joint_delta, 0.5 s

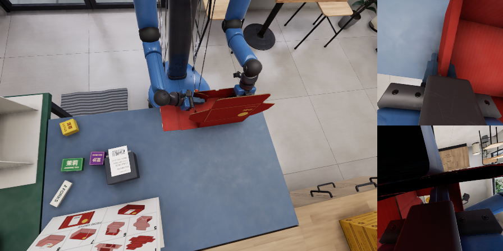R joints -2 3 84 66 -86 88, 450 3 29, 1 91 -41, -100 1 0, 0. L joints -2 -2 110 0 -87 1, 495 201 26, 36 -1 -93, -1 -100 0, 13. Torso joints 692. Base. Camera 821 -233 843, -29 17 -94, 19 98 11

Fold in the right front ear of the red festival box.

R498498502502502501500 L499498499499505503490 B500500500
